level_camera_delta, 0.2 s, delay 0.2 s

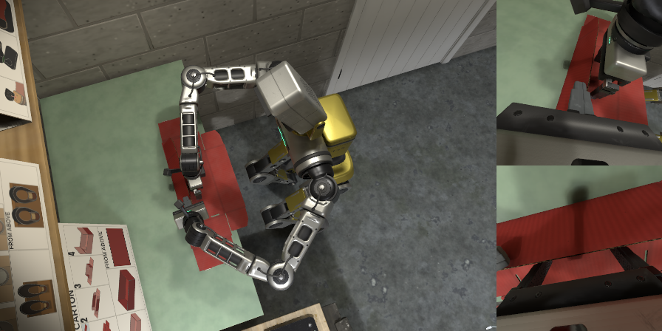R -221 1449 469, -6 100 -2, -32 0 95, 110. L -238 1390 383, -30 64 71, 93 1 38, 0. Base. Camera 1464, -1 94 35, 100 1 0

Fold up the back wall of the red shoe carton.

R499511501500501500501 L465488490499501499500 B500500500
